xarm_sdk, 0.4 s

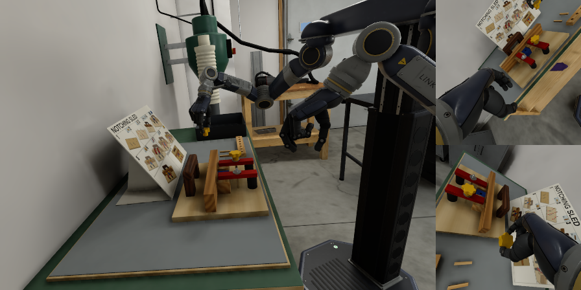R 528 -349 169, 0 -1 -100, 71 70 0, 20, tips 15 22 124, 15 70 125, 6 45 62, -10 42 56, -22 42 51. L 423 138 216, 0 0 -100, -77 64 0, 38, tips 15 -20 124, 24 -73 125, 7 -73 125, -10 -40 66, -21 -39 60. Base. Camera 775 545 417, -30 -90 -33, -93 35 -11
right.set_servo_cartesian([527.6, -349.3, 168.7, -179.9, 0.3, 134.7])
right.set_gripper_position(180)
right.move_thumb(15.3, 22.5, 124.2)
right.move_index(14.6, 70.3, 125.4)
right.move_middle(6.4, 45.2, 62.5)
right.move_ring(-10.1, 42.3, 55.9)
right.move_little(-22.0, 41.6, 50.8)
left.set_servo_cartesian([423.1, 137.7, 215.7, -179.9, 0.2, -130.1])
left.set_gripper_position(338)
left.move_thumb(15.0, -20.0, 124.1)
left.move_index(24.0, -73.2, 125.4)
left.move_middle(6.7, -73.1, 125.4)
left.move_ring(-9.9, -40.0, 66.0)
left.move_little(-21.4, -39.4, 59.7)
base.move(0.0, 0.0, 0.0)

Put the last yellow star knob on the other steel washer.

right.set_servo_cartesian([524.7, -232.4, 168.8, -180.1, -0.2, 155.6])
right.set_gripper_position(43)
right.move_thumb(16.3, 36.9, 121.1)
right.move_index(16.5, 56.4, 122.3)
right.move_middle(6.5, 44.4, 63.0)
right.move_ring(-10.5, 41.8, 56.5)
right.move_little(-21.7, 41.6, 50.7)
left.set_servo_cartesian([423.1, 137.7, 215.5, -179.9, 0.2, -130.1])
left.set_gripper_position(342)
left.move_thumb(15.1, -20.1, 124.1)
left.move_index(23.9, -73.2, 125.3)
left.move_ring(-9.9, -40.3, 65.8)
left.move_little(-20.8, -39.2, 59.0)
